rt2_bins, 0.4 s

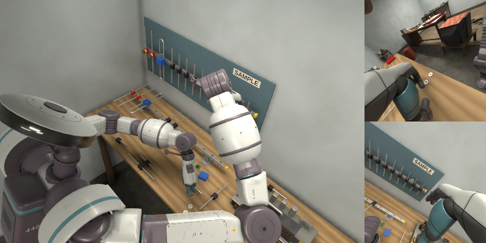R 688 -157 505, 0 0 -100, 100 0 0, 119, tips 21 -14 152, 30 130 154, 6 130 155. L 563 -103 53, 0 0 -100, 42 91 0, 18, tips 24 -31 133, 25 -85 135, 9 -54 93. Base. Camera 10 -599 1211, 51 52 -68, 74 -68 4

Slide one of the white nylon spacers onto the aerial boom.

0 128 128 128 128 128 128 0 128 128 128 128 128 128 128 128 128 107 90 113 128 127 116 217 128 128 128 128 128 128 128 128 128 128 128 128
